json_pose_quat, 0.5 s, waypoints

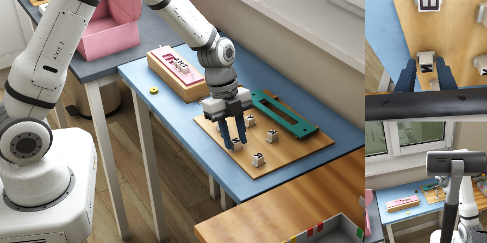R 524 95 33, 13 -30 -95, 93 37 1, 30. Camera 398 -949 877, 0 81 -59, 99 -7 -9
{"arm": {"position": [0.524, 0.095, 0.033], "rotation": [0.139, 0.553, 0.816, -0.091], "gripper": 0.030}}

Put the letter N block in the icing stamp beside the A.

{"arm": {"position": [0.525, 0.095, 0.034], "gripper": 0.013}}
